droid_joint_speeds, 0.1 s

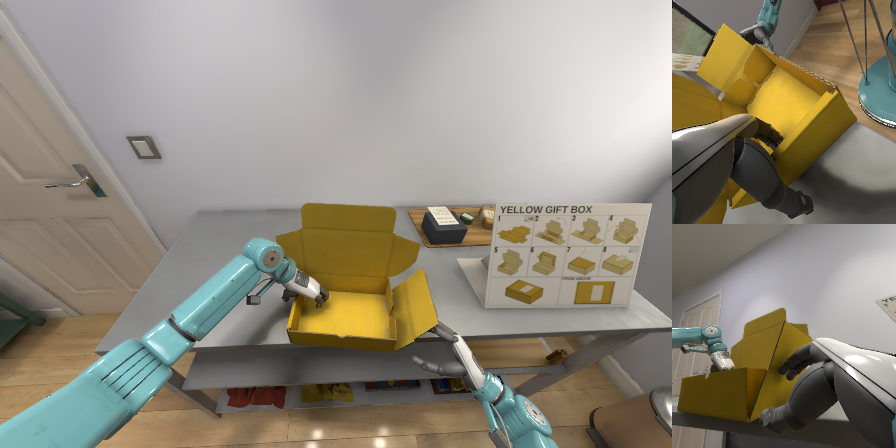R joints -16 9 15 84 129 -65 -77, 348 -212 43, 40 87 -28, 72 -11 68, 56, tips 15 11 124, 21 81 125, 4 83 125. L joints 43 15 -45 80 54 -77 -61, 486 71 28, 20 17 -97, 9 98 19, 78, tips 15 1 124, 21 -91 126, 4 -94 125. Torso joints 386. Base. Camera 127 -4 603, 77 -4 -63, -5 -100 0

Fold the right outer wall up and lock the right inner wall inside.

[0.48, 0.34, -0.14, -0.09, -0.34, -0.43, -0.44, 0.40, 0.000, 0.000, 0.000, 0.000, 0.000, 0.000, 0.000, 0.000, 0.000, 0.01, 0.00, 0.00, 0.03, 0.00, -0.02, 0.02, 0.14, 0.000, 0.000, 0.000, 0.000, 0.000, 0.000, 0.000, 0.000, 0.000, -0.008, 0.000, 0.000, 0.00]
